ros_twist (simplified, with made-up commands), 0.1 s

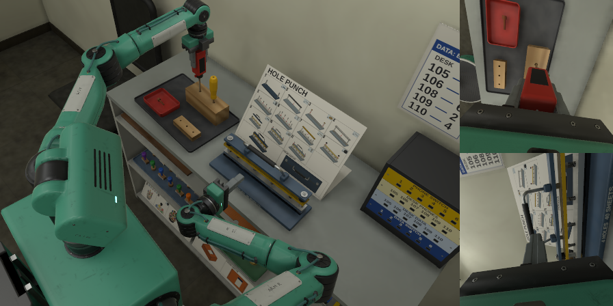R 523 92 163, 99 13 0, 0 0 -100, 0. L 720 565 223, 1 0 -100, 100 3 1, 42. Base. Camera 29 -411 1151, 42 47 -78, 77 -63 3

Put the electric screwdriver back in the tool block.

right_twist: {linear: {x: 0.000, y: 0.000, z: 0.000}, angular: {x: 0.00, y: 0.00, z: 0.00}}
right_gripper: {position: 0.000}
left_twist: {linear: {x: 0.001, y: 0.001, z: -0.121}, angular: {x: 0.00, y: 0.00, z: 0.00}}
left_gripper: {position: 0.032}
cmd_vel: {linear: {x: 0.000, y: 0.000}, angular: {z: 0.00}}
